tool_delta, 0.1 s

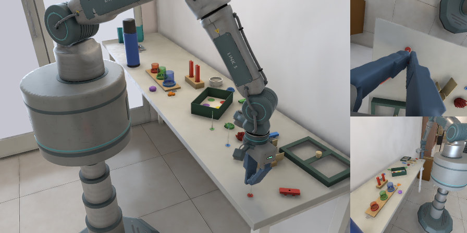R 199 626 684, 0 100 -1, -41 0 91, 1. Base. Camera 685, -2 51 86, 100 4 0

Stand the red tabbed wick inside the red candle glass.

R500501496500500500499 B500500500
